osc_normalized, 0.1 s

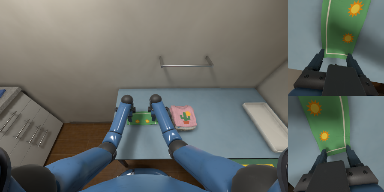R 548 -74 45, 3 0 -100, 100 0 3, 63. L 543 108 45, 3 0 -100, -100 0 -3, 74. Base. Head 0 52. Camera 107 0 856, 62 0 -78, 0 -100 0

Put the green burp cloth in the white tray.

[-0.056, -0.024, 0.006, 0.000, 0.000, 0.000, 0.28, -0.051, 0.014, 0.000, 0.000, 0.000, 0.000, 0.28, 0.000, 0.000, 0.000, 0.000, 0.000]
